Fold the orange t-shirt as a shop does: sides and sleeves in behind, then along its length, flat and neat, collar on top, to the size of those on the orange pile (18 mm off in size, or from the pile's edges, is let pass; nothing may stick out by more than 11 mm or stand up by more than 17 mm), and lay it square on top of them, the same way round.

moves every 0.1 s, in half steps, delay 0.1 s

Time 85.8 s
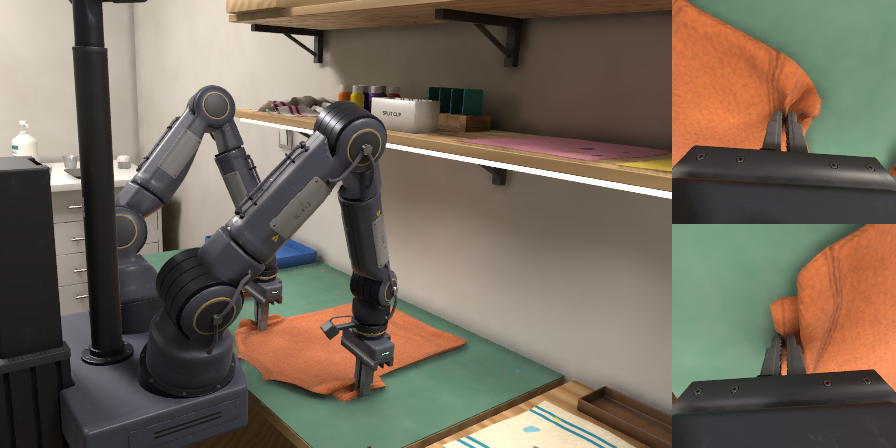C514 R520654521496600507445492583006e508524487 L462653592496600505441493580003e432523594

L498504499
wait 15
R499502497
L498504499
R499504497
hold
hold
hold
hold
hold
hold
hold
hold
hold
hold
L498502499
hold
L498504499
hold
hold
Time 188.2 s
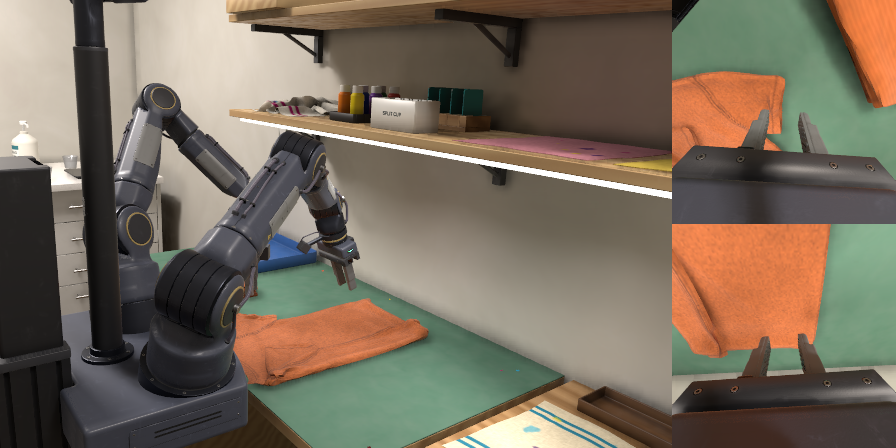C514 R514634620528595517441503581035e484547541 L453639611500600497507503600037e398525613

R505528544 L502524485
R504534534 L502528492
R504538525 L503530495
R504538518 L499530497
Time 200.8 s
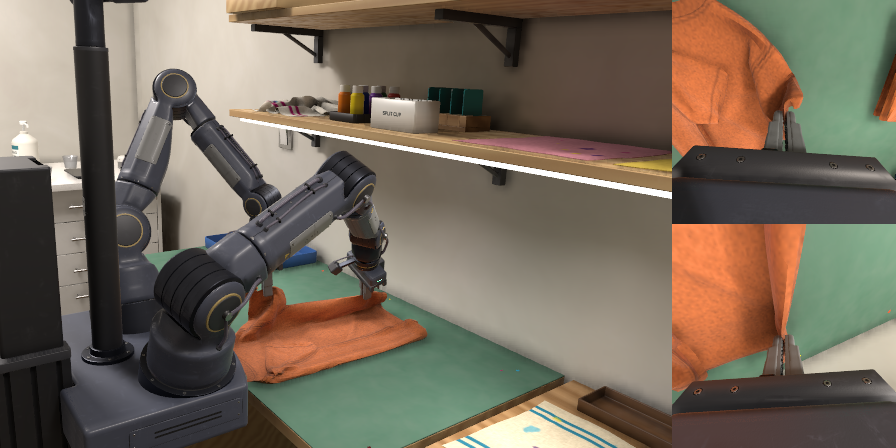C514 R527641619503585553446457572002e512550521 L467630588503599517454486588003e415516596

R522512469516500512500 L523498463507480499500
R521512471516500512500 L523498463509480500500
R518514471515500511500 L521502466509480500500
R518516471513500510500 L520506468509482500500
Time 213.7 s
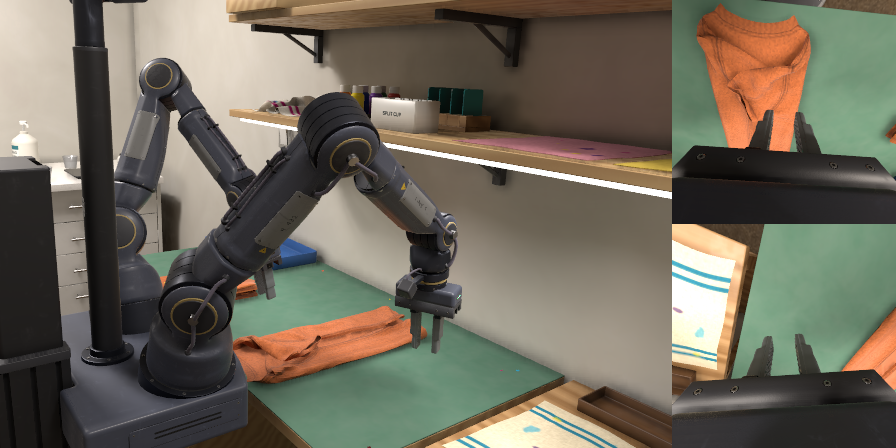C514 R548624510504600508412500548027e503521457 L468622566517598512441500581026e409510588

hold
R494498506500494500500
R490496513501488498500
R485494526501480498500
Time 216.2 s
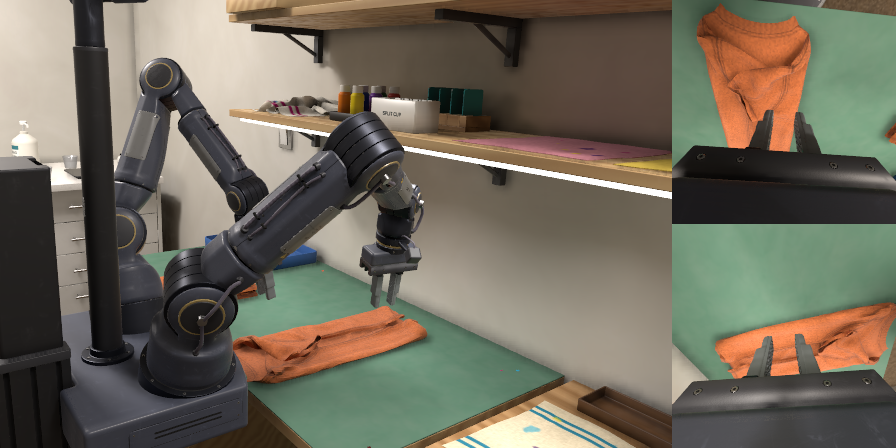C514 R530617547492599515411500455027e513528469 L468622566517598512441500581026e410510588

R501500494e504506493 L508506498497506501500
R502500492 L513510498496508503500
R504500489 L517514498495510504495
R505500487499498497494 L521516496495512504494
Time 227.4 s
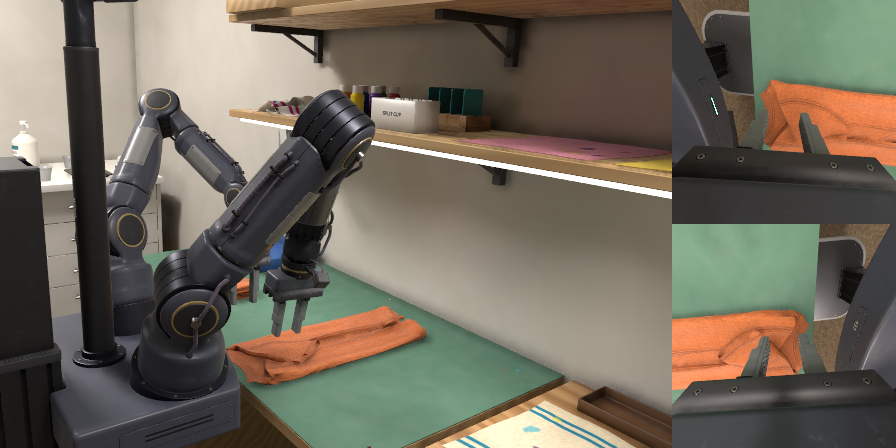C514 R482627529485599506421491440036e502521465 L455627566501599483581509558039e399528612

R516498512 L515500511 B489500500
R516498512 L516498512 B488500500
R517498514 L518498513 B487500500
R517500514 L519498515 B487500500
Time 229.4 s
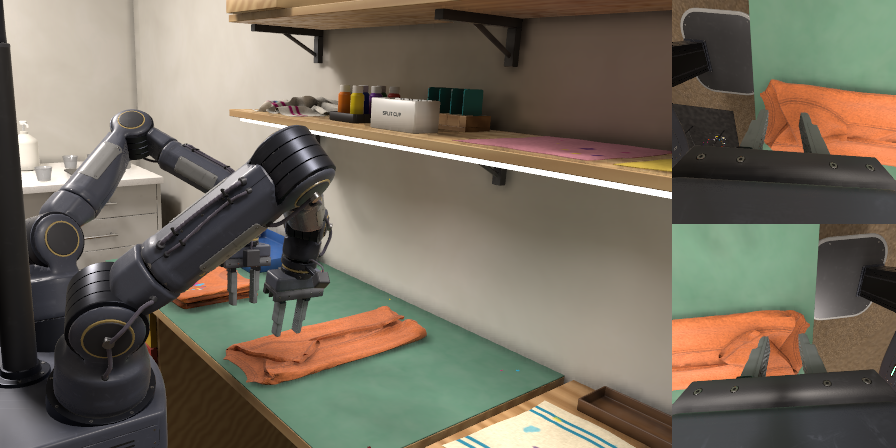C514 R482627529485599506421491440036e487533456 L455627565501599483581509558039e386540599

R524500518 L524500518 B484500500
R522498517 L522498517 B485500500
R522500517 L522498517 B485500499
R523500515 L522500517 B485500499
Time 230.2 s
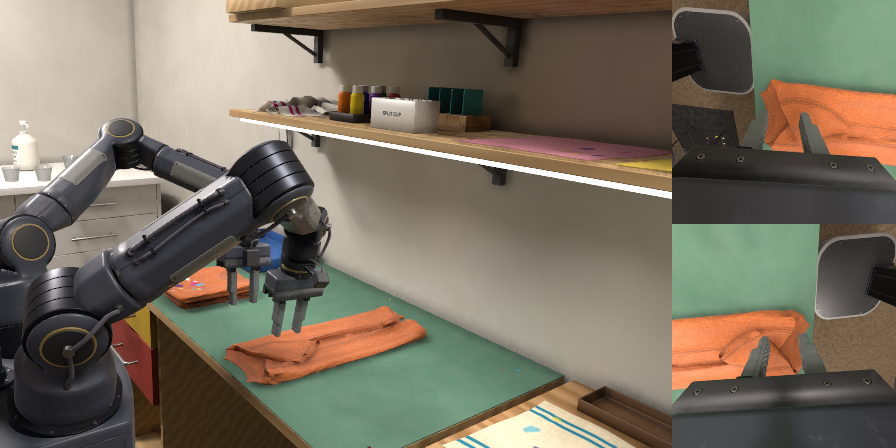C514 R482627529485599506420491440036e480538454 L455627565501599483581509558039e382544592

R515498511 L514498512 B489500500
R515500511 L514498512e510514503 B490500500
R513500510 L513498510e510514503 B491500500
R511498509 L512498507e509510500 B492500500
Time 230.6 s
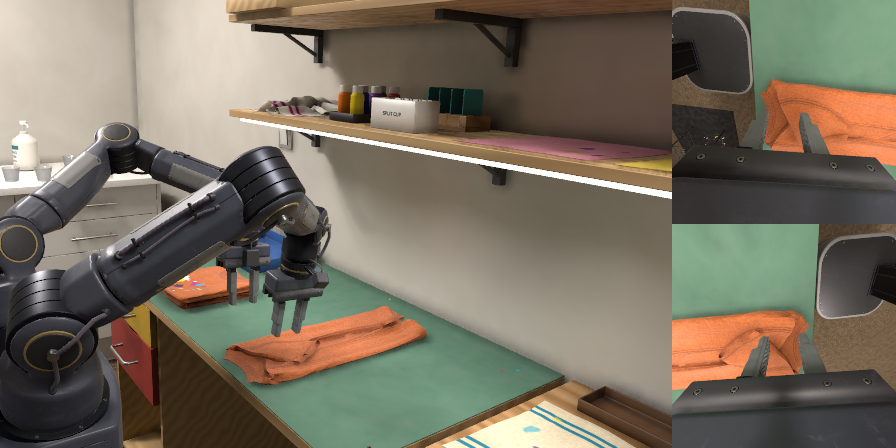C514 R481627528485599506420492440036e478539453 L455627565501599483581509558039e381546590

R509498508 L510498506e510506499 B493500500
R508498507 L506500506e507506499 B494500500
R507498504 L506498506e506506501 B495500500
R505498503 L505498503 B496500500
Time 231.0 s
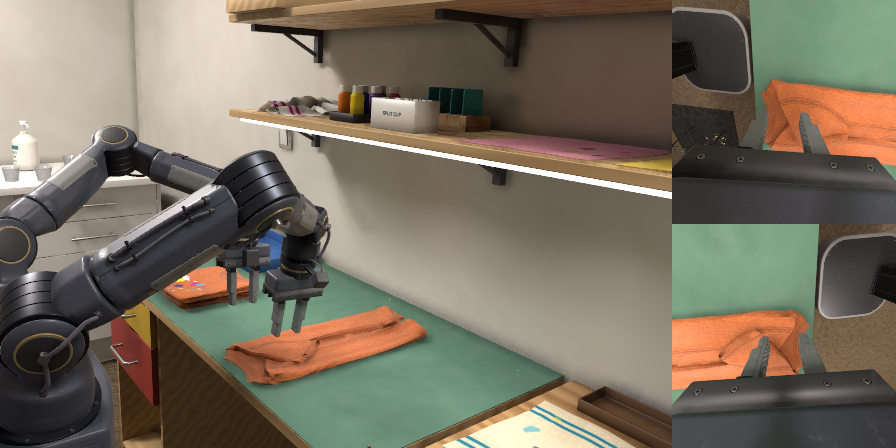C514 R481627529485599506420492440036e476541453 L455627565501599483581509558039e380548588

R503500502 L503498502 B497500500
hold
hold
R498498499
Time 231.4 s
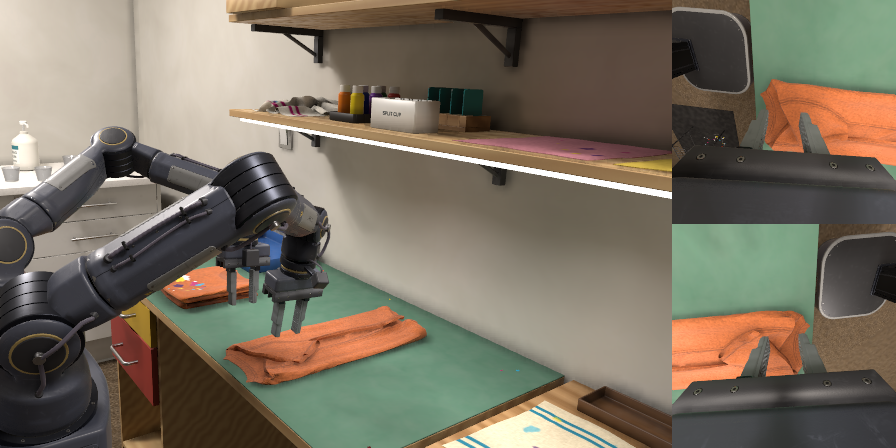C514 R481627528485599506420492440036e476541453 L455627565501599483581509558039e380548588

hold
hold
R495502497501498498500 L495502497501502498500
R490506497502498497503 L492506493504502497500
R484512496501496494500 L487512490506504497500
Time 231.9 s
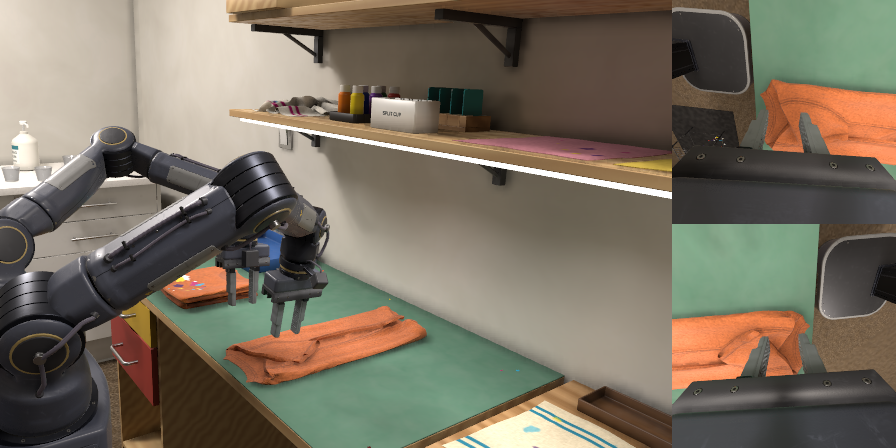C514 R481628528486599507421493439036e475541452 L454627565502599485582508557039e379547588

R481518494502494492504 L484518488506506497500
R481524494502492492500 L484526488507506495500
R482526495502492492500 L485528487507506495503
R482528495501492489500 L486530488509508496500
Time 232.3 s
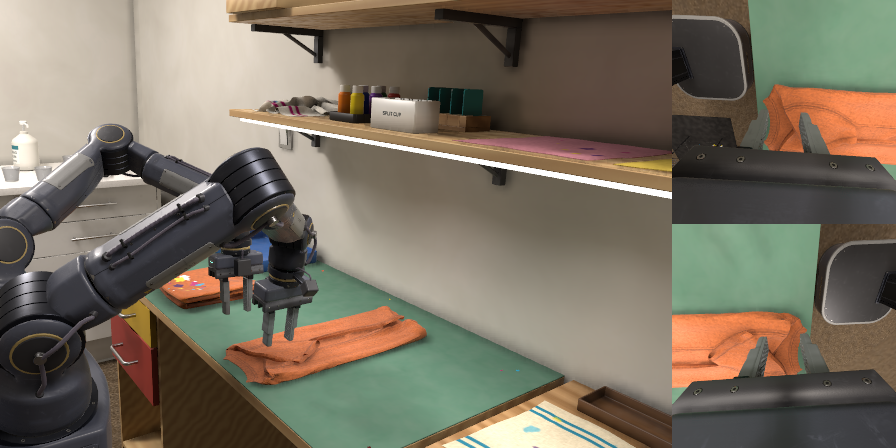C514 R477632527491599507423497436040e475540452 L452632563504599489584503554039e378546588

R484530496501492489500 L487530490510508494500
R487532495503494490500 L489532491510508494500
R489534496502494492503 L492532493507506495500
R490536497502494492500 L494536494506504497500
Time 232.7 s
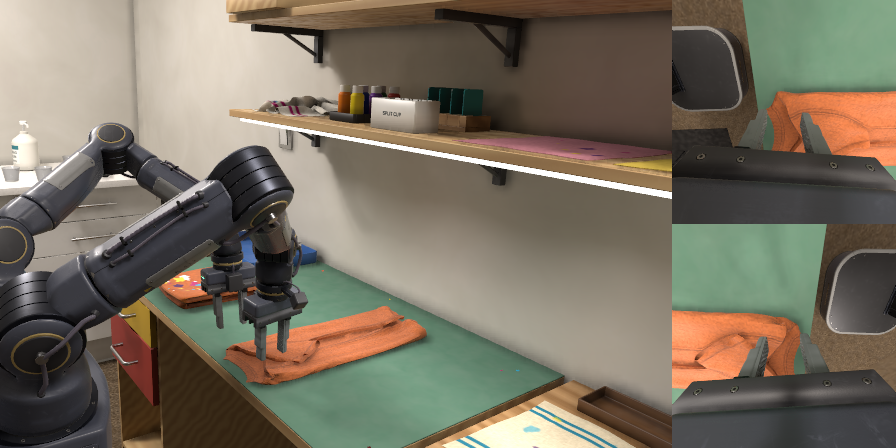C514 R474639527498600508427504432040e474540454 L449639561507600496587496549042e378546587

R492538498 L496538495505504496500
R495538497502500497500 L496540495502502497500e510522506
R497538498502500497500 L497538496502500497500e512524507
R497530498 L499530497
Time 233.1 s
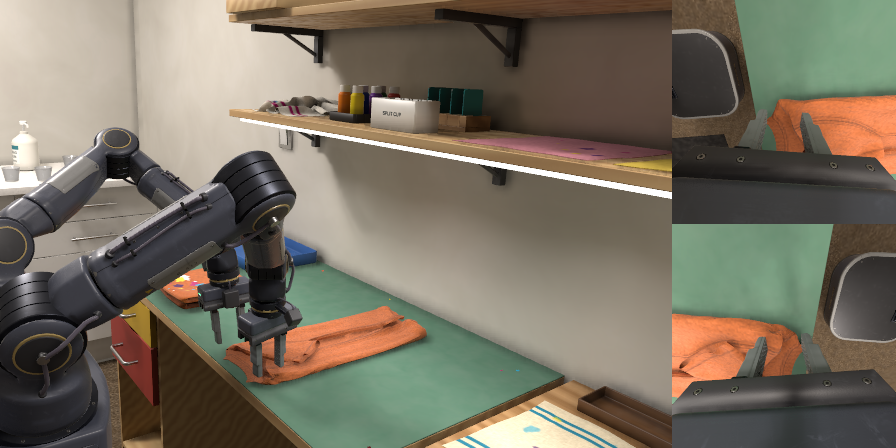C514 R473647526501600510428508431043e475542457 L449647560509600498588493548042e381549588

R497520498501500498500 L499520497
R499510497 L498510499501500498500
hold
hold
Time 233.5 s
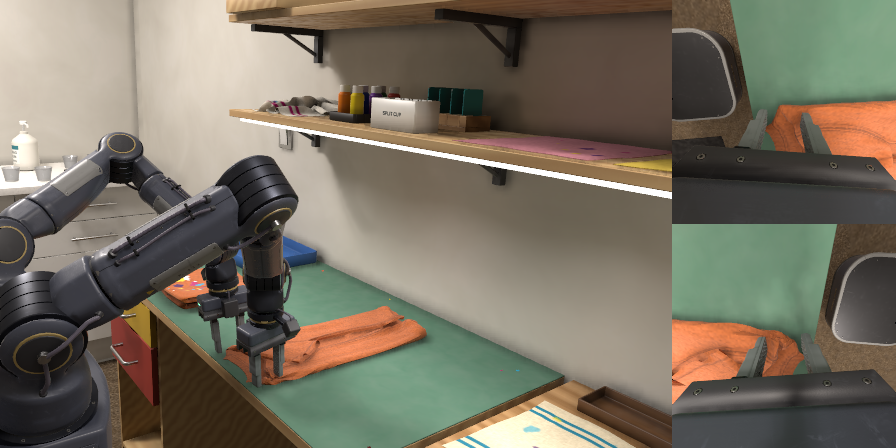C514 R473651526502599510429508430043e475543459 L449651560511599499588491548042e382551588

R498498499
hold
R498500499 L499500497
R498502499 L499504497
R498504499
R500506500 L500504500
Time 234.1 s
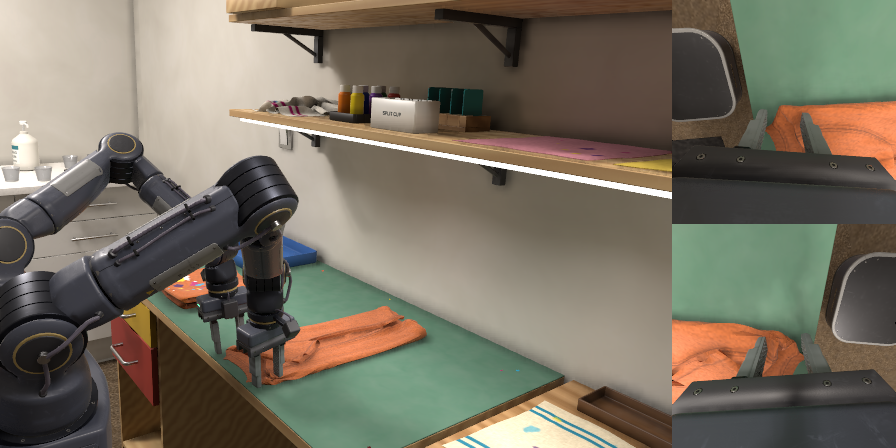C514 R473652526502599510429508431043e475544459 L449652560511599499587491548042e382551588

R500506500 L500504500
R498504499 L500506500
R498502499 L498504499
R498502499 L499504497
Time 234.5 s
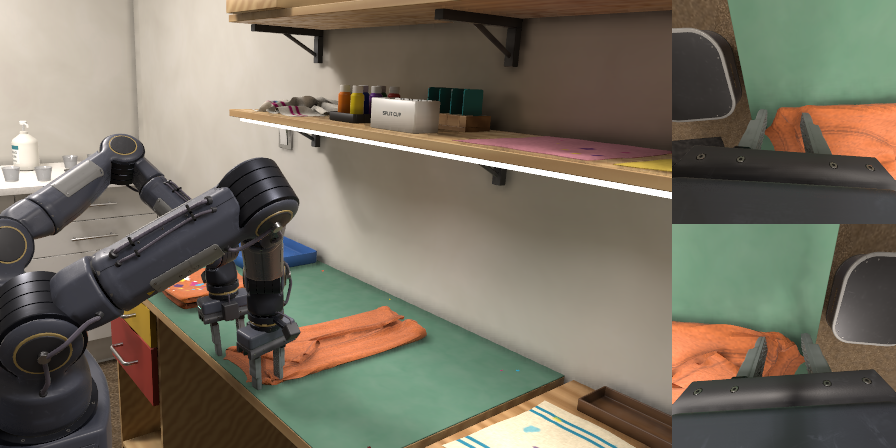C514 R473653526502599510429508431043e476544460 L449653560511599499587491548042e383552588

R498502499 L499504497
R498502499
R500502500
hold
hold
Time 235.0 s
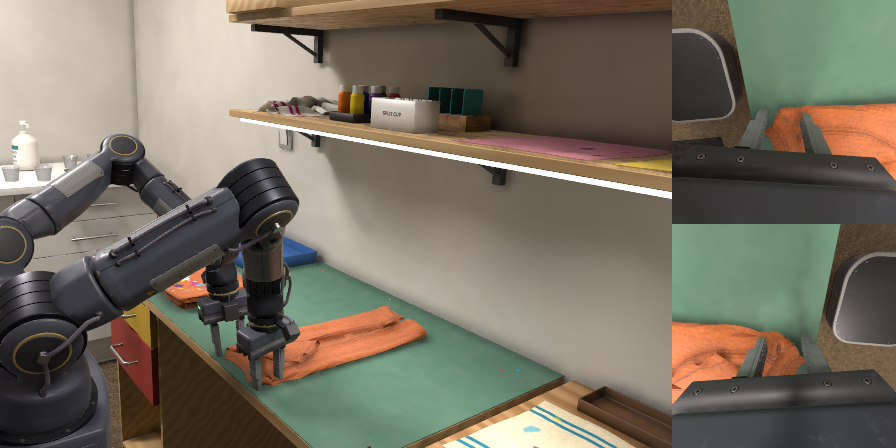C514 R473653527502599510429509431043e476545460 L449653560510599499588491548042e383552588

hold
R498502499500500500485 L498504499500500500486
hold
hold
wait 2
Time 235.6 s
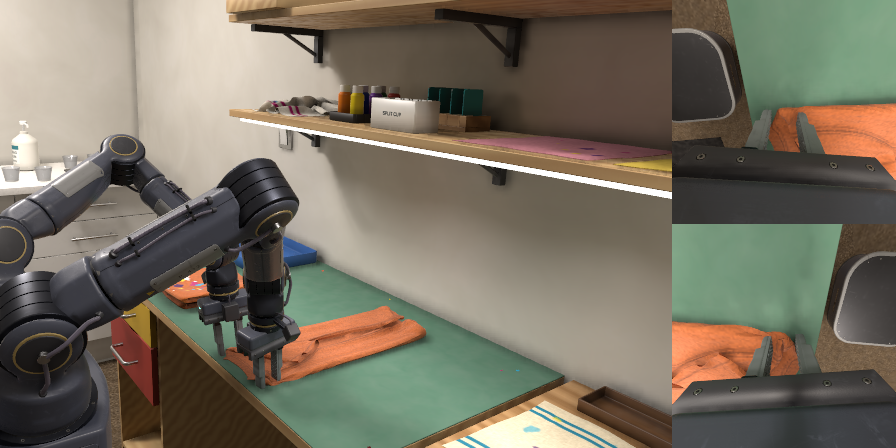C514 R473653527503599511429509431029e476545461 L449653560511599499587491548029e383552588

hold
R496504495499500502490 L497504498500500500490
R497504496499500502490 L497504498499500502490
R496504495499500502495 L495504497499500502494
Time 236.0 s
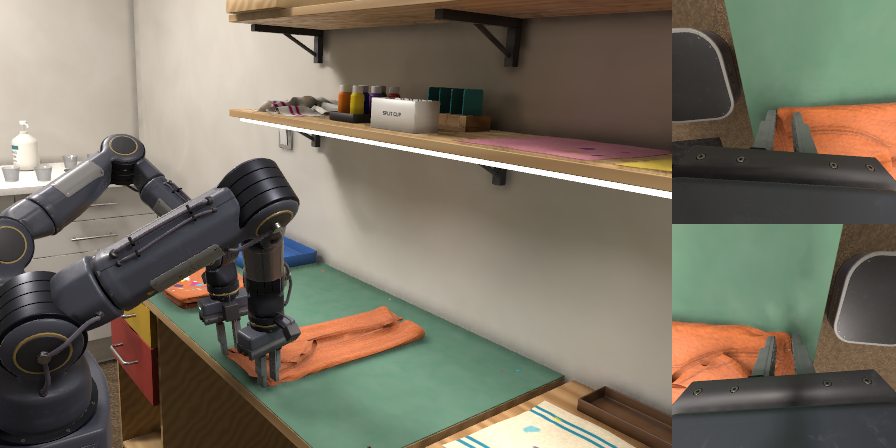C514 R473653527502599511429509431019e476545460 L449653560511599499587491548020e383552588

hold
R496506495
hold
R496504495
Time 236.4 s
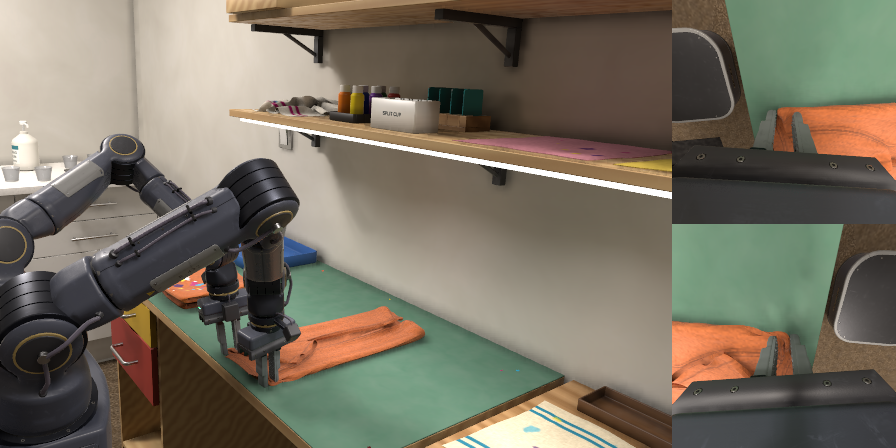C514 R473653527502599511429509431016e476545460 L449653560511599499587490548016e383552588

L497506498
R496506495497500501492 L497506498499500502492
R496506495497500501492 L497504498499500502492
hold
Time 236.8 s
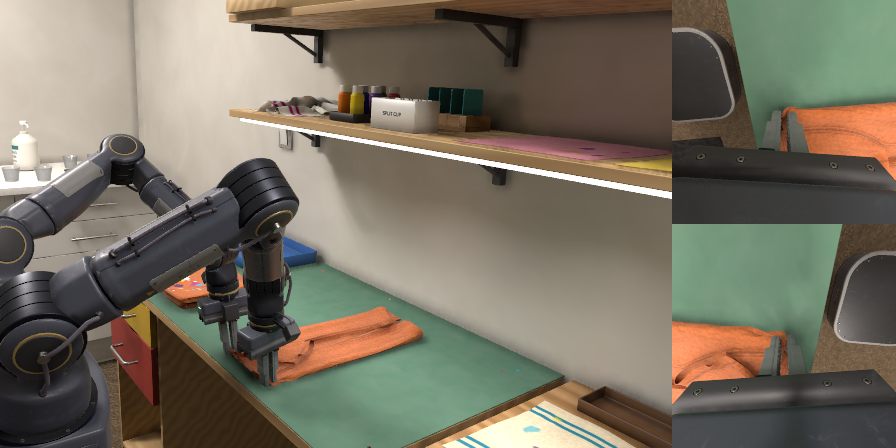C514 R473653527502599511429509431008e476545460 L449653560511599499588491548007e383552588

R497504496
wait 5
L497504498
hold
hold
hold
hold
R497506496
hold
R497504496
hold
hold
hold
L497506501
hold
hold
R497506496 L497504501
hold
hold
R497504496
hold
hold
hold
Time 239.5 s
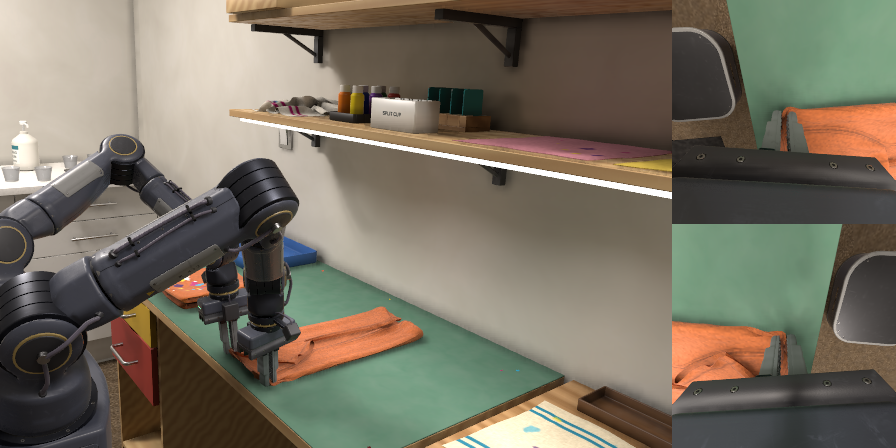C514 R473653527502599511429509431008e476545460 L449653560511599499588491548007e383552588

hold
hold
hold
hold
hold
R497506496
hold
R497504496
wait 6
R497506496
hold
R497504496
hold
hold
hold
hold
hold
R497502496 L497502498
R497496494 L497498498
R496490491500500500500 L497490498
R496482491 L495482497
R493478492 L491478495
R491478491499502502495 L490478494499498502495
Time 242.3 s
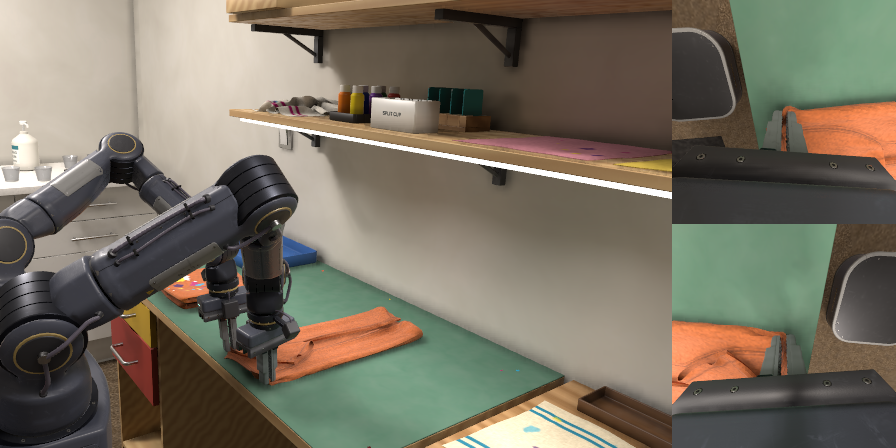C514 R473651526502599511429509431006e475542458 L449651559511599499588491548005e382550588

R488476489498504503500 L489476491499496502500
R485478487 L485476487499496502500
R481478485499504502500 L479476484497496501500
R478478483499504502500 L478478483497496501500
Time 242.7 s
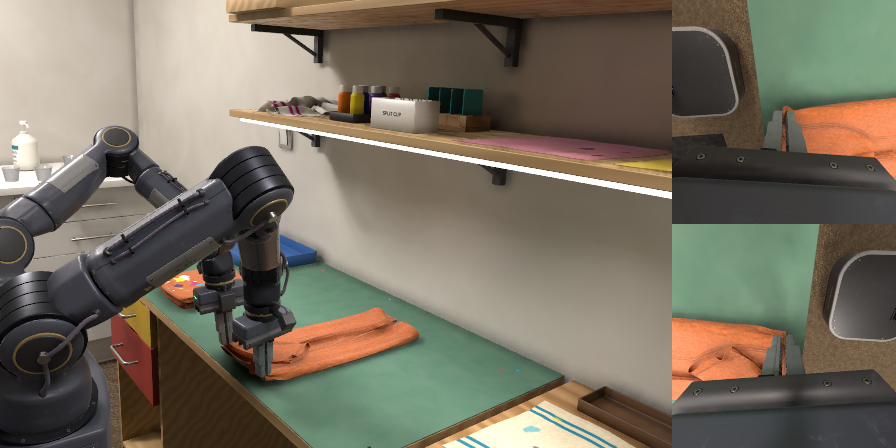C514 R471646524501600510427507432004e474539456 L446646558509600498587493550003e380547587

R475478479498504503500 L472480480496496503500
R470478476500504504500 L470478476
R468478475501504503500 L468480475499498502500
R468480475499504502500 L466480474499496502500
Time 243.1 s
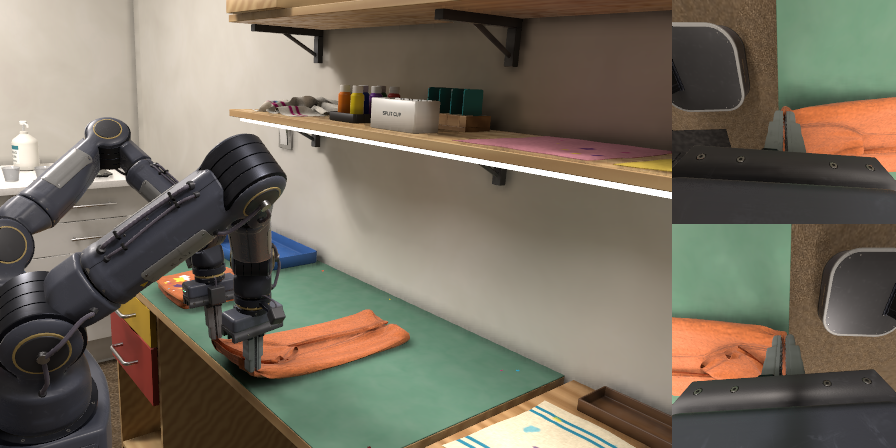C514 R466642520499600509425505434004e471535453 L441642554509600496585494552003e376542586

R474486481 L473484478e487490499
R482492487499502502500 L483490486499498502500e492498502
R491496492 L490496494
L495498497
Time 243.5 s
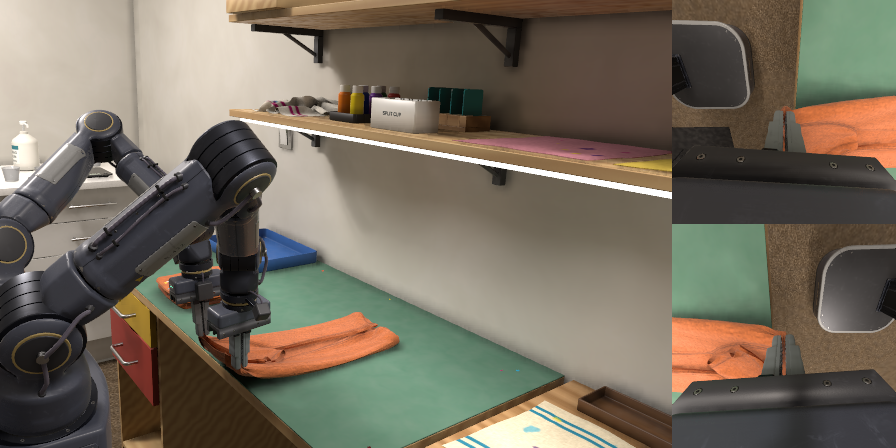C514 R460639516498600509424504435004e469531450 L436639550508600496584496554003e373539585

hold
hold
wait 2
R495496497 L496496495
R490492494 L491494492
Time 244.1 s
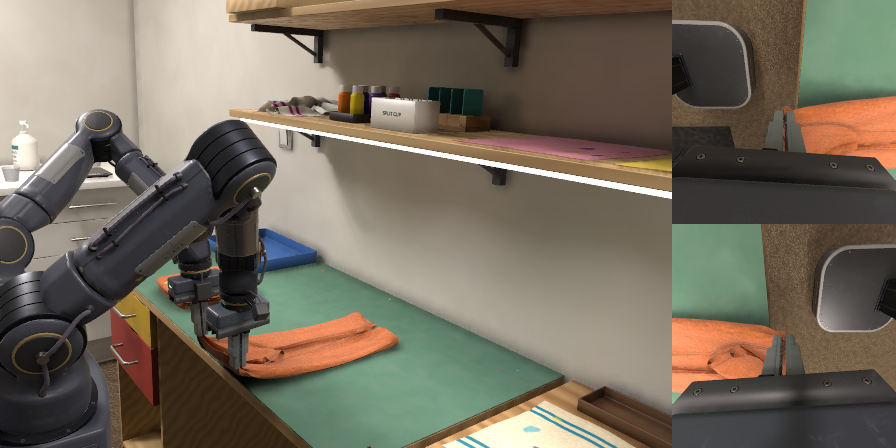C514 R460639515498600509424504436004e468531450 L435639549507600496584496554003e373539585

R482488487500502500500 L482488487497500501500
R474484481499502502500 L474484481497498501500
R468480475 L470480476499498502500
R466478474499502502500 L466478474499498502500
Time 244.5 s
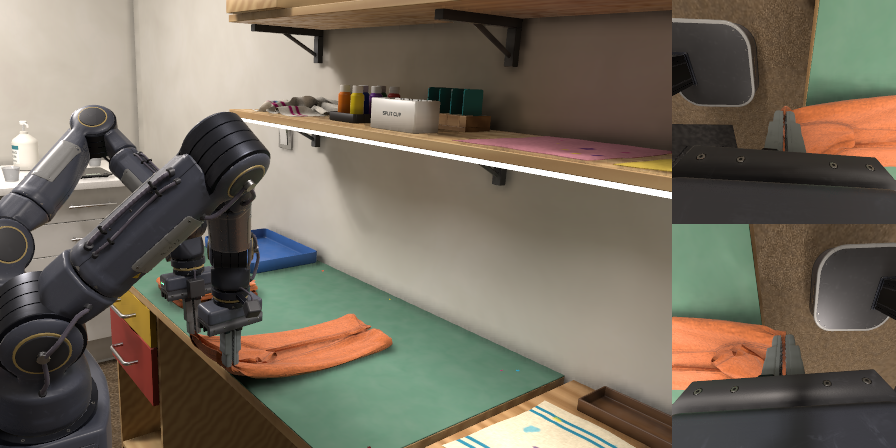C514 R455635512497600508423503436004e465527447 L430636546507600495584497555003e370535583

R466480474499502502500 L465478473
R464480475498502503500 L465480473496498503500
R465480473498502503500 L465480473
R466480474e485486478 L465480476498498503500
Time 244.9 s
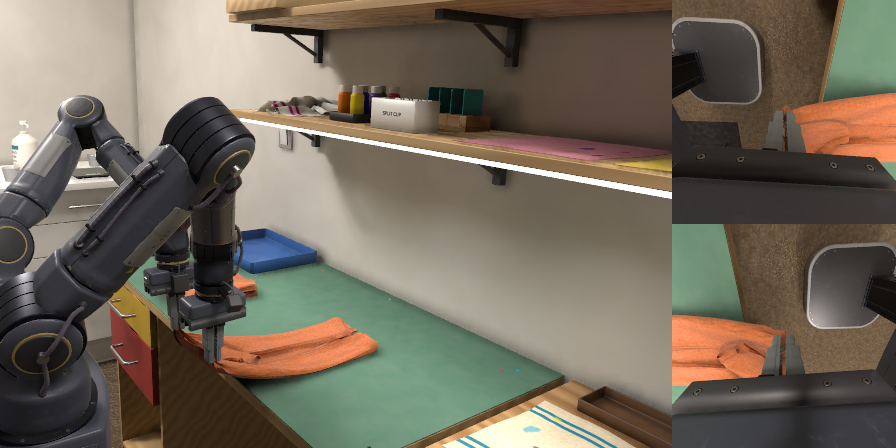C514 R448631507495600507422501437004e461523443 L423631540506600493583499556003e365530581

R466480474498502503500 L464482475498498503500
R466482474 L466482474496498503500
R466482474495502504500 L466482474495498504500
R465484476495502504500 L466482474497498505500
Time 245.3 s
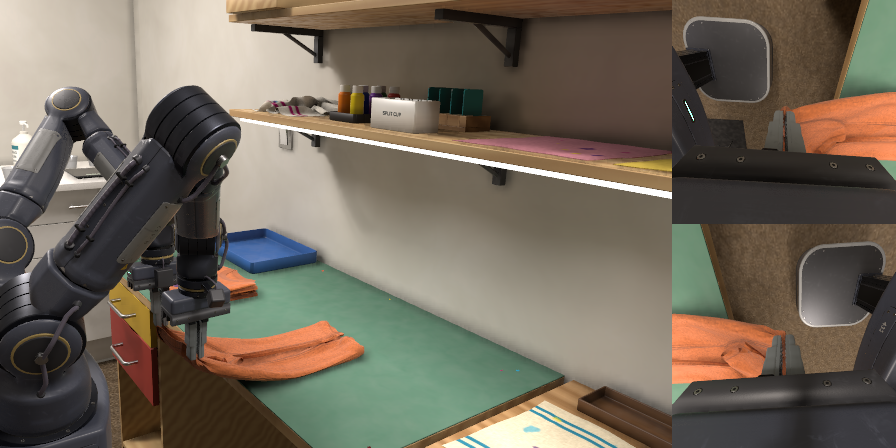C514 R442628502494600506421499438004e458520439 L417628536504600492582501557003e361527579

R467484477497502505500 L467484477497500505500e484492496
R466484474497502505500 L468484475497500505500
R466484474497502505500 L466486474496498507500
R468486475495502504500 L467486477496498507500
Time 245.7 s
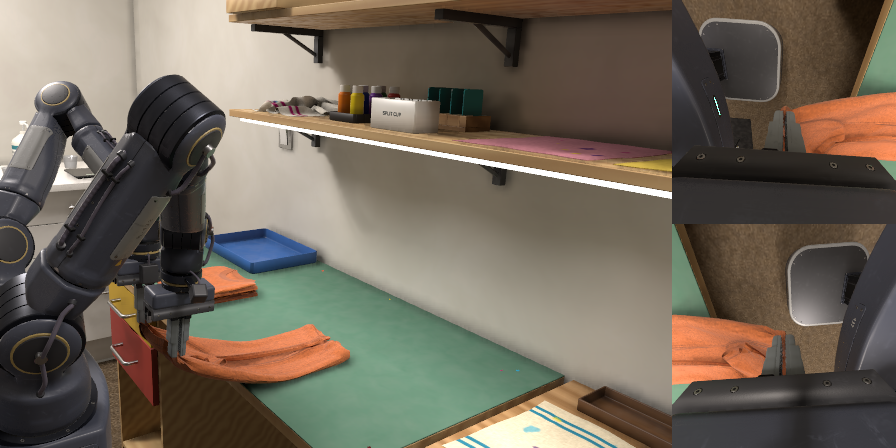C514 R435624497490599504421495439004e454517436 L410625531500599490582506557003e358524577

R471488479495502504500 L469486478495498504500
R476490482497502505500 L474488481496498503500
R483492486498500503500 L481492485498500503500
R487494490499500502500 L489496491
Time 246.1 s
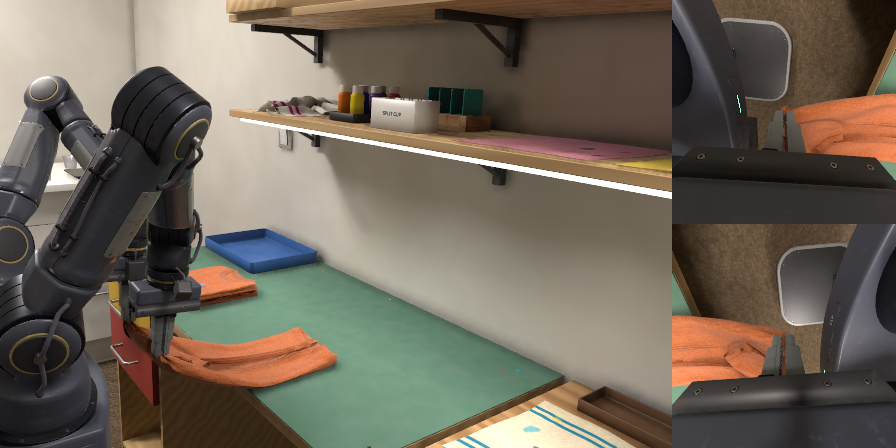C514 R429622493487599502420491440004e450515432 L404622526497599487581510558003e354522575

R493498496499500502500 L495496497499500502500
R497498498 L497498498
hold
hold
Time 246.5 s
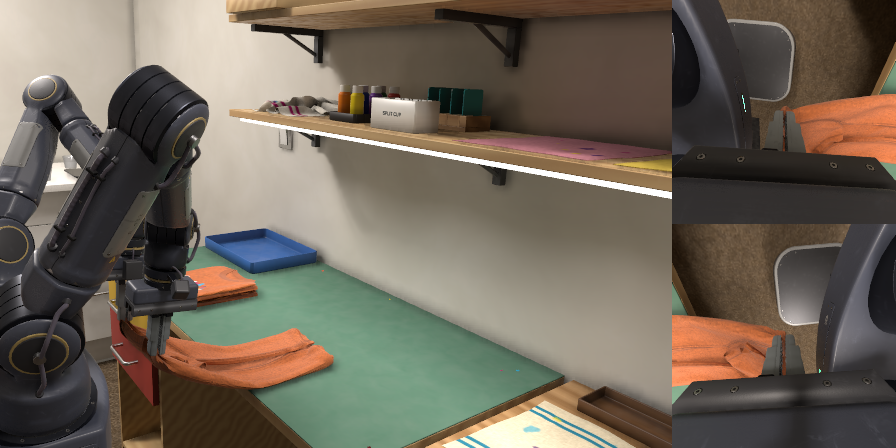C514 R428622492486599501421490440004e450515432 L403622526496599486581511558003e353521574

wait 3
R498496499 L498494499
R498490499 L498490499
R497482496 L497482498
R496476495499500502500 L497474496
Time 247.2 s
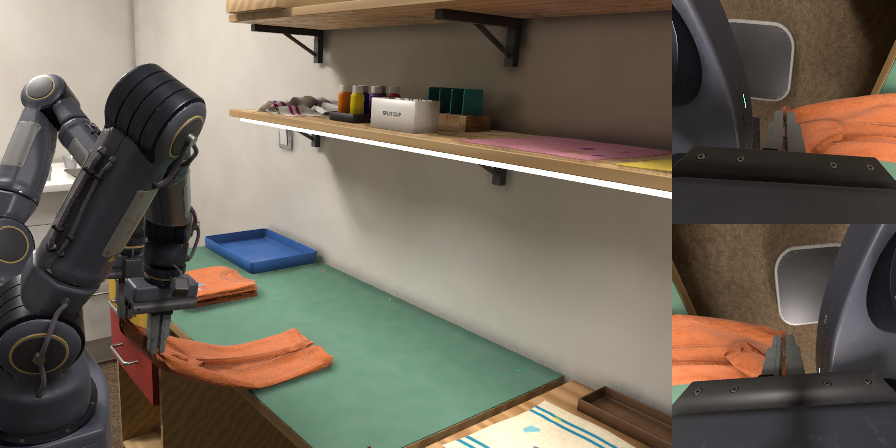C514 R428620492486599501421490440004e449514431 L403620526496599486581511558003e353521574

R496470495 L496468495499500502500
R497466498496502503500 L495466497
R498466499 L497466498498500503500
R498470499498500503500 L498470499
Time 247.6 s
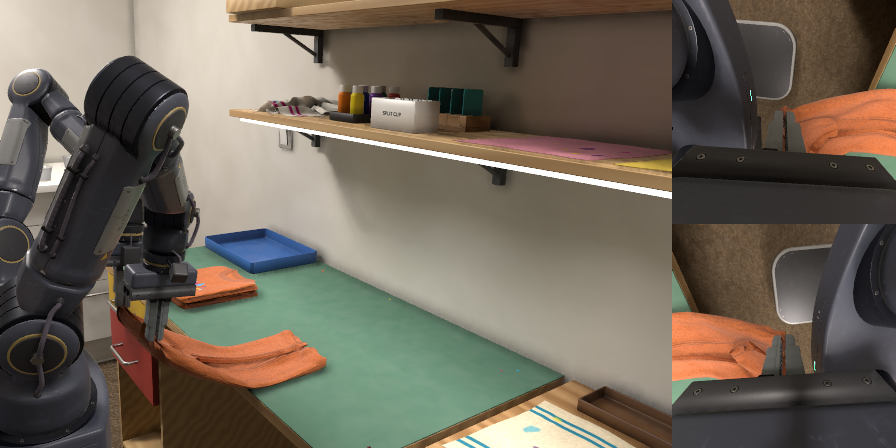C514 R427613492485599500420488441004e444512427 L403613525495599486581512558003e347518571

R498478499498500503500 L498478499498500503500
R501488498496500503500 L500488500498500503500e501506507
R507494504495500504500 L507496504495500504500
R515500511496500507500 L515500511497500505500
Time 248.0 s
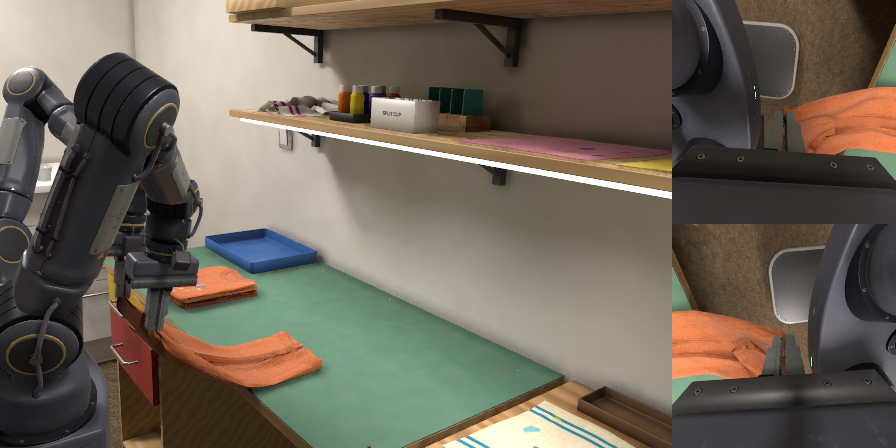C514 R428610492483599498421485441004e443512426 L403610525493599484580515558003e346518570

R525502516496500507500 L524502518496500507500
R532502520495498504500 L528502523496502507500
R535502527495498504500 L535502527494502506500
R537504528495500504500e546528528 L537502528497500505500
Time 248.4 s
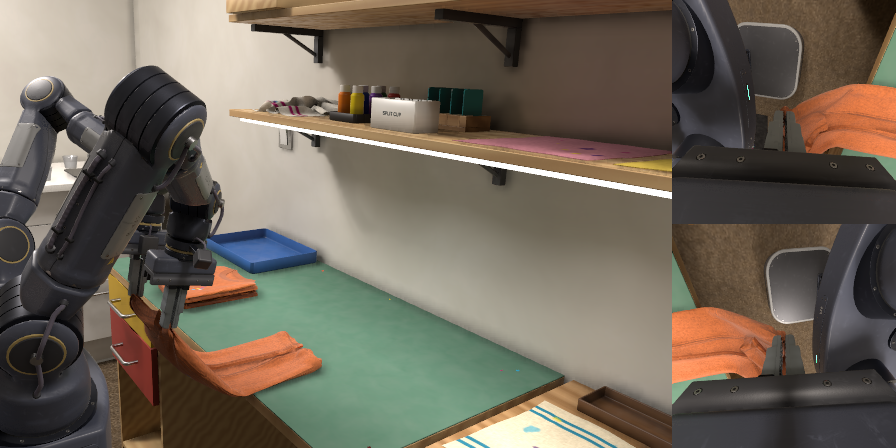C514 R435611497478597494422479441004e452516432 L410610531488597480580521556003e353524577

R539504529494500506500 L539504529497500505500
R539504529496500507500 L539504529497500505500
R534504526497500505500 L534504526494500506500
R529504521495500504500 L531504522494500506500
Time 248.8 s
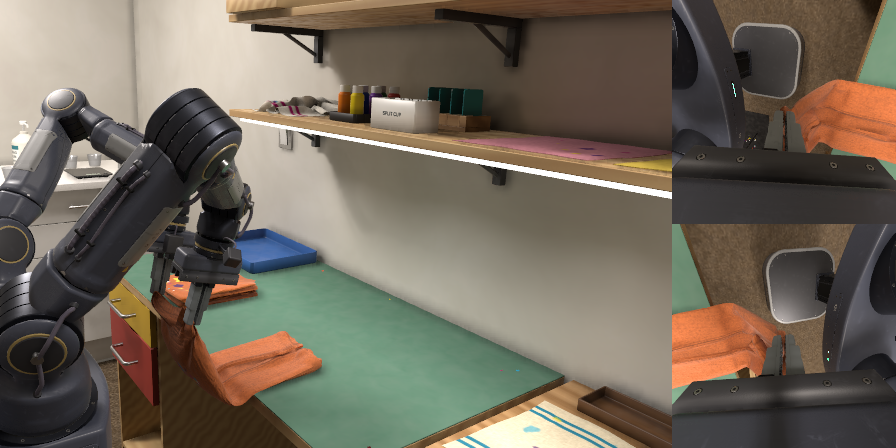C514 R443612503473596491423473442004e460522437 L418611537484596477579527555003e361529581

R528506520494498506500 L529506521496502507500
R528510520493498508500 L526508519496502507500
R526512519495500509500 L524512518496500507500
R524514518496500507500 L524514518494500506500e531536518
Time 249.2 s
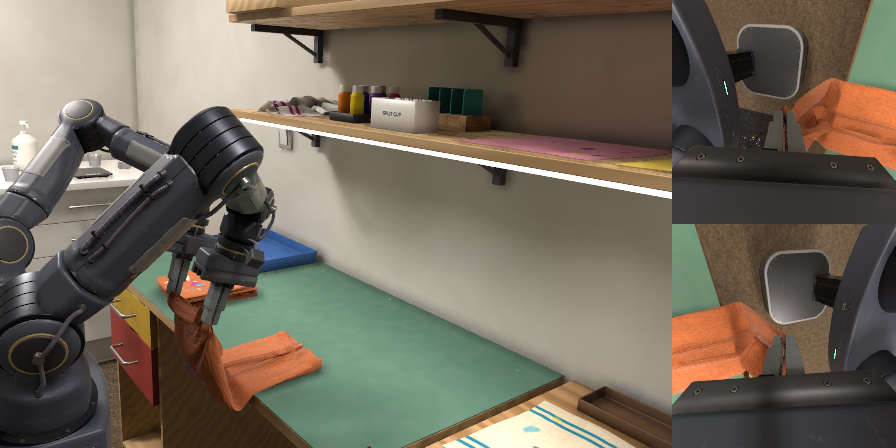C514 R449613507469594487426467442004e465526442 L424613541479594474578532554003e366533583

R525514516494500506500 L524516518493502508500
R522516517494500506500 L524516518495502509500
R521518516494500506500 L522516517496500507500
R520516513496498507500 L517516514497500505500
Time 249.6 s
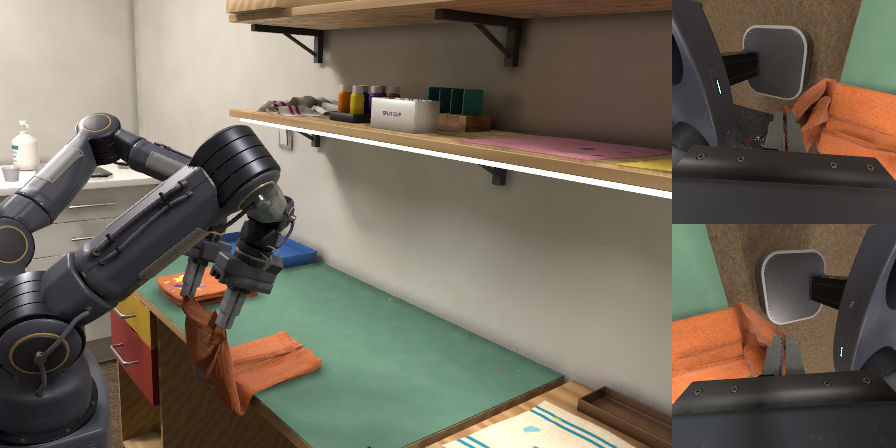C514 R455618511463591483428460444004e471534449 L430617545473592470576539552003e374542587

R516514512497498505500 L514514512497500505500
R514512508498500503500 L514512508496500503500
R509508505496500503500 L509508505498500503500
R503504502 L503504504
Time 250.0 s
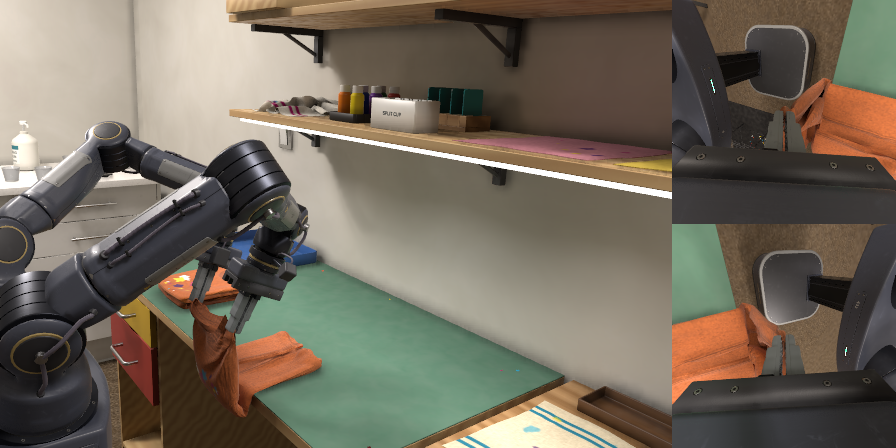C514 R458620514461590481429457444004e474538453 L433620548470590468575543551003e378546587

L502500501
hold
R498498499
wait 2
B505500500
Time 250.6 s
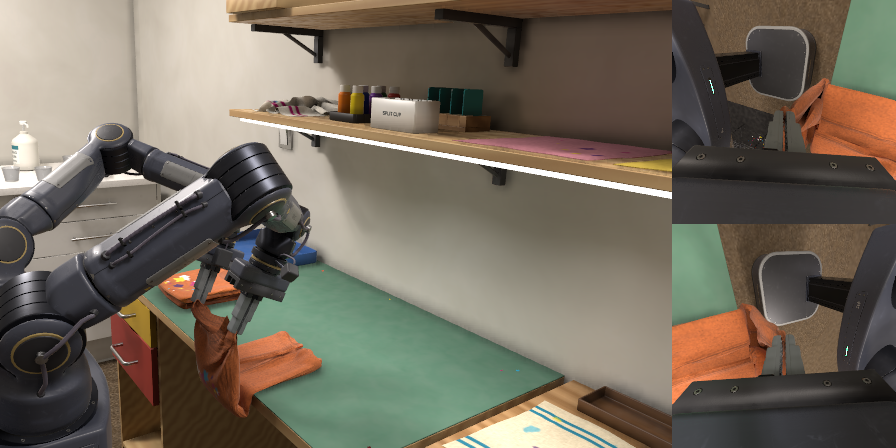C514 R458621514461590480429457444004e474538453 L433620548470590468575543551003e379546587

B517500500
B533500500
R505502503499500502500 L504502505497500501500 B543500500
R502500501 B548500500
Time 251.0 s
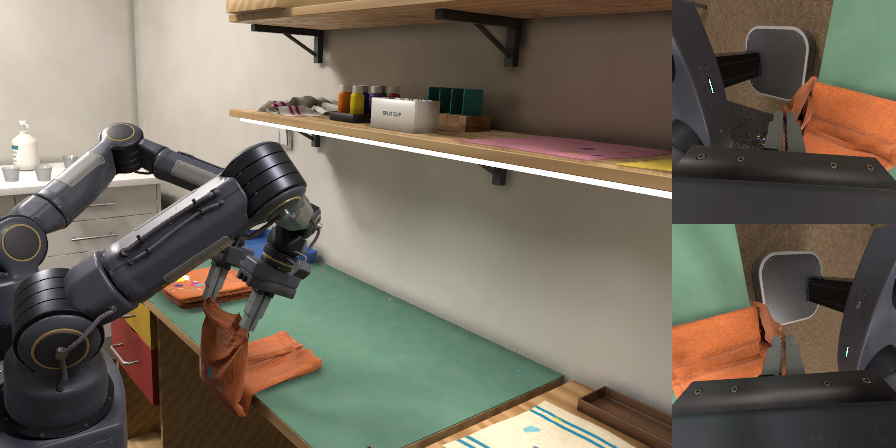C514 R468621521460590480430456444004e483539460 L443620555470590468575543551003e388546594

B543500501
B531500501
B515500500
hold
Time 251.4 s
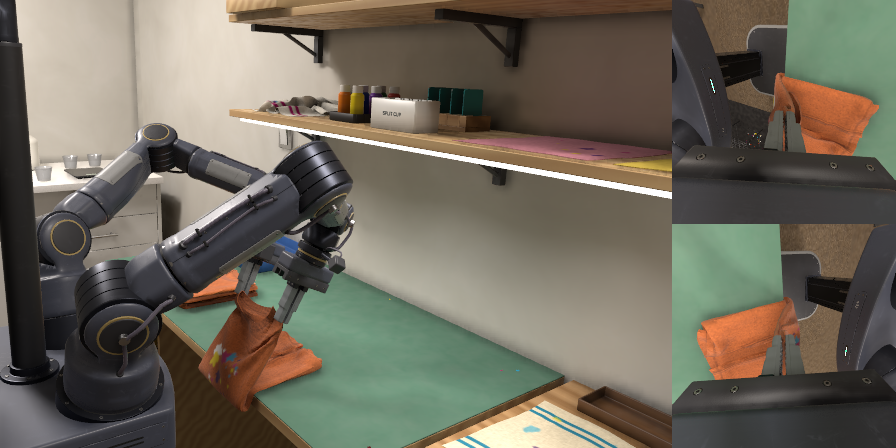C514 R479621530460589480430456444004e494538468 L455620564470589467575544550003e399546603

hold
hold
hold
hold
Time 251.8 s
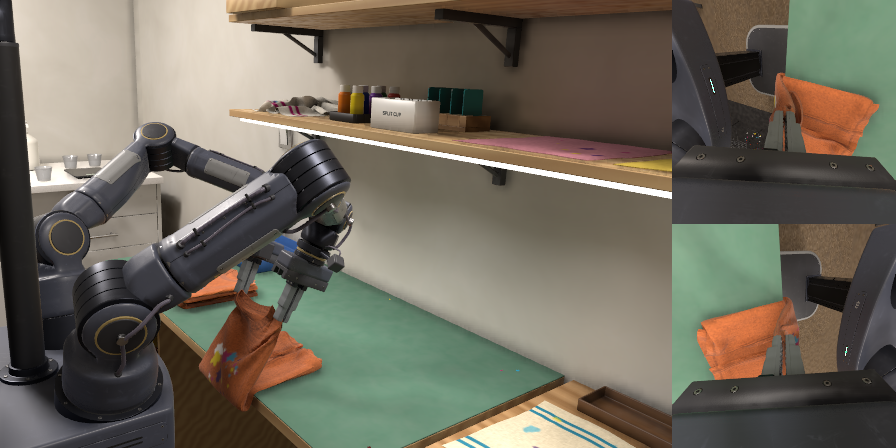C514 R479620529460590480430456444004e494538468 L454620563470590468575543550003e399546603

hold
hold
R502502501499500502500 L502502501499500502500
R505504503 L505504503
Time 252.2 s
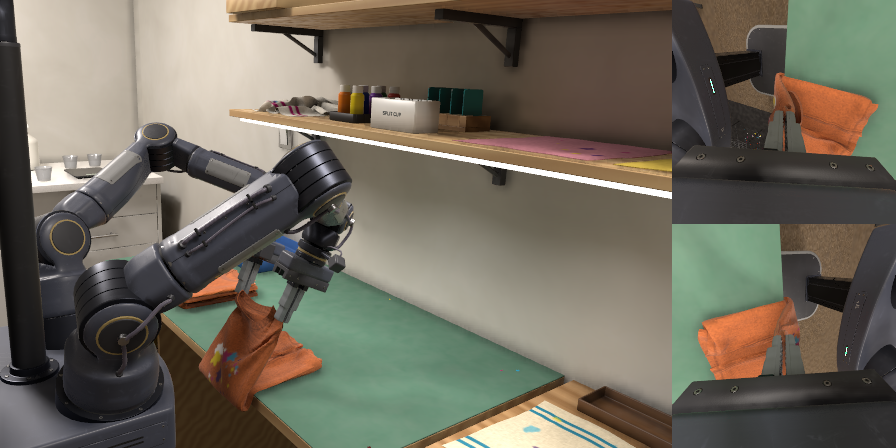C514 R479620529460590480430456444004e494538468 L454620563470590467575544550003e399546603

R509508508497500505500 L509510508497500505500
R515512511494500506500 L512514511496502507500
R517518514493498508500 L517518514494502506500
R519520515493498508500 L520520513493502508500
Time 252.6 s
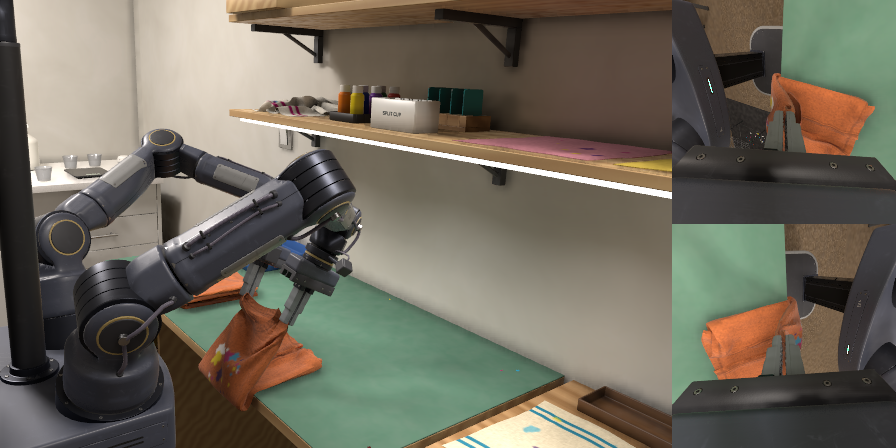C514 R482624532456587477432451445004e497544473 L457623566466587465573548548003e404551603

R519520515495500509500 L520520513495500509500
R521522516495500509500 L519520515495500509500
R519522515493498508500 L519522515495502509500
R519522515493498508500 L521524516493502508500
